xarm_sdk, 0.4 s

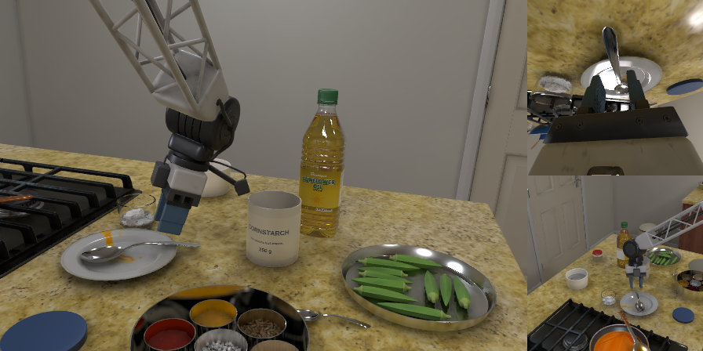R 860 156 62, -18 27 -95, -82 -57 0, 36. Camera 215 -189 376, 92 26 -30, 28 -96 4
arm.set_servo_cartesian([859.6, 155.8, 61.6, -179.8, 18.9, -55.0])
arm.set_gripper_position(323)

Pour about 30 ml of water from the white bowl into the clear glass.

arm.set_servo_cartesian([929.7, 163.4, 105.9, -179.2, 13.9, -53.3])
